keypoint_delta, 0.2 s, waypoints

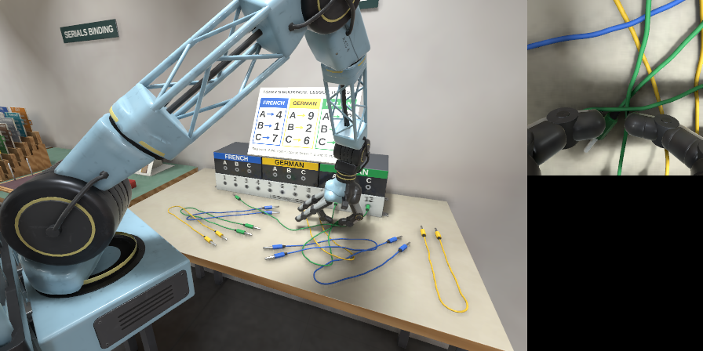R 236 483 783, -6 99 14, -97 -10 24, 17, tips 0 -21 157, 30 125 157, 0 19 160, -30 124 157. Base. Camera 501, -1 36 93, 100 2 0

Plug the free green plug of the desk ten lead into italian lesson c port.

R499509501505500499496499501t500500500i500500500m500500500r500500500 B500500500
